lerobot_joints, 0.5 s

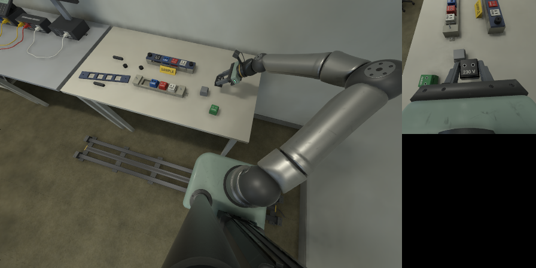R joints 36 60 61 105 1 31 93, 545 229 104, -1 76 -65, 100 2 0, 44. Torso joints 502. Base. Camera -14 166 688, 35 11 -93, 29 -96 0
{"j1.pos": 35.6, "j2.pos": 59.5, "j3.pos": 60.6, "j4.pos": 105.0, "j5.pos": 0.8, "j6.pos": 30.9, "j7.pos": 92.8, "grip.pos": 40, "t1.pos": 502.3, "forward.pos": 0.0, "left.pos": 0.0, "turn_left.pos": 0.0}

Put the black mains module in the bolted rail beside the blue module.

{"j1.pos": 35.6, "j2.pos": 59.4, "j3.pos": 60.6, "j4.pos": 105.1, "j5.pos": 0.8, "j6.pos": 30.8, "j7.pos": 92.8, "grip.pos": 31, "t1.pos": 502.3, "forward.pos": -1.1, "left.pos": 60.3, "turn_left.pos": 0.0}
